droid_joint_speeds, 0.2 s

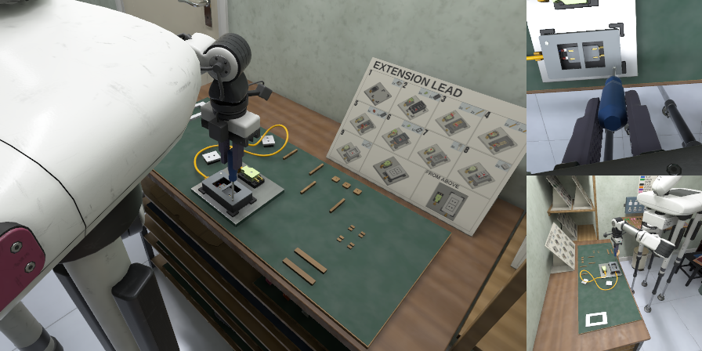R joints -57 106 66 140 -117 -94 108, 511 -81 175, 2 2 -100, -24 -97 -2, 22. Torso joints 553. Base. Camera -12 -348 636, 71 27 -65, 37 -93 2

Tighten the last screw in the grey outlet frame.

[-0.05, 0.25, 0.08, -0.01, -0.09, 0.20, -2.10, 0.89, 0.002, 0.000, 0.000, 0.00]
